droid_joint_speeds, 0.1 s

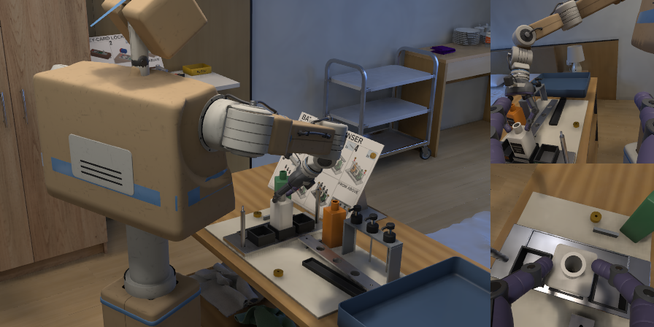R joints 72 10 -88 41 -50 21 128, 522 -54 974, 10 64 -76, 99 -13 2, 40, tips 0 -29 146, 0 28 146. L joints 44 49 -45 86 -63 53 114, 364 154 1161, -13 -99 -7, -99 14 -7, 126, tips 0 75 146, 0 -74 147. Torso joints 652. Base. Camera -965 -979 1784, 75 54 -37, 58 -81 0

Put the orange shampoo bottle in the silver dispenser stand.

[-0.06, 0.44, 0.48, 0.87, -0.14, -0.67, 0.35, 0.67, 0.000, -0.009, 0.002, 0.000, 0.000, 0.000, -0.01, 0.00, 0.01, 0.01, 0.00, -0.01, 0.01, 0.00, 0.000, 0.000, 0.000, 0.000, 0.000, 0.000, 0.000, 0.000, 0.000, 0.00]
